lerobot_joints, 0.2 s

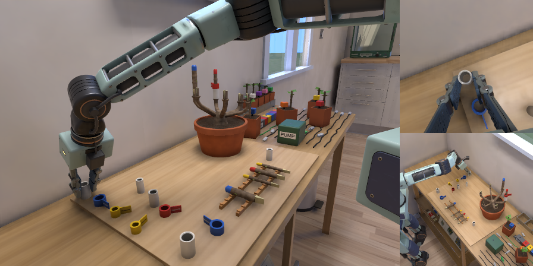R joints -12 86 61 72 72 -53 77, 591 458 44, 46 17 -87, 35 -94 0, 27. Torso joints 423. Camera -50 416 376, 86 -38 -33, -42 -91 -4
{"j1.pos": -12.1, "j2.pos": 85.8, "j3.pos": 60.6, "j4.pos": 72.5, "j5.pos": 72.1, "j6.pos": -52.6, "j7.pos": 76.8, "grip.pos": 19, "t1.pos": 422.7}

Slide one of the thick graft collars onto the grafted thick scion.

{"j1.pos": -9.6, "j2.pos": 82.4, "j3.pos": 61.6, "j4.pos": 75.8, "j5.pos": 74.1, "j6.pos": -53.9, "j7.pos": 76.2, "grip.pos": 18, "t1.pos": 422.7}
